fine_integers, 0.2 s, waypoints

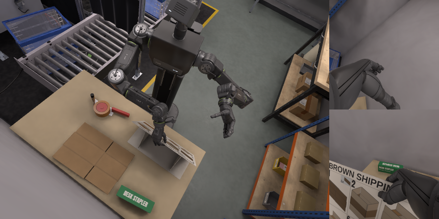R 542 174 1018, -3 57 -82, 98 -16 -14, 0, tips 14 34 103, 18 45 105, 3 41 105, -11 39 102, -23 73 92. L 481 349 1324, 90 -43 7, -43 -89 15, 81, tips 13 10 103, 18 -89 104, 3 -89 105, -11 -90 102, -24 -88 86. Base. Camera 893 136 1972, -50 -4 -87, -38 91 18
54164,17442,101758,-20294,-16507,-4842,0,1375,3424,10314,1768,4451,10460,269,4124,10508,-1081,3905,10244,-2322,7289,9237,48149,34868,132434,18713,-2776,19443,8060,1262,1029,10332,1775,-8899,10427,333,-8948,10526,-1056,-9014,10208,-2365,-8787,8574,0,0,0

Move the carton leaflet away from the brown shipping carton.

53694,17590,102067,-20325,-16406,-4910,0,1903,6998,7806,1572,2254,9160,514,2760,9626,-859,3193,9858,-2344,7317,9268,48186,34864,132414,18719,-2794,19448,8060,1262,1028,10332,1775,-8898,10428,333,-8947,10526,-1057,-9014,10208,-2366,-8786,8575,8,-2,3
